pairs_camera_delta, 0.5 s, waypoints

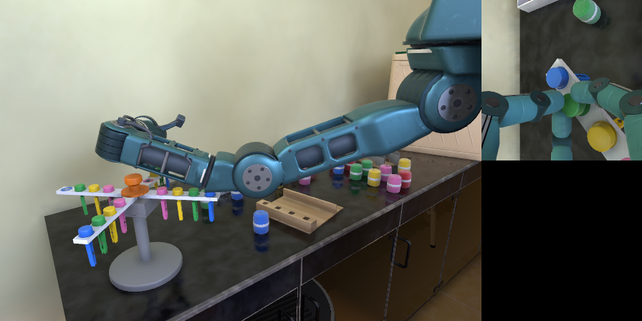R -212 1 810, 7 43 90, -2 90 -43, 12, tips 0 -7 146, 16 9 151, -15 9 151. Base. Camera 475, -4 -95 -32

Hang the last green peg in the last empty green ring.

position x=+1 y=+14 z=+7 rotation rx=-0.3 ry=+0.2 rz=-0.4 grip=-12 thumb thumb_x=+0 thumb_y=+0 thumb_z=+0 index index_x=-17 index_y=-10 index_z=-9 middle middle_x=+17 middle_y=-10 middle_z=-9 | base forward=+0 left=+0 turn_left=+0.0
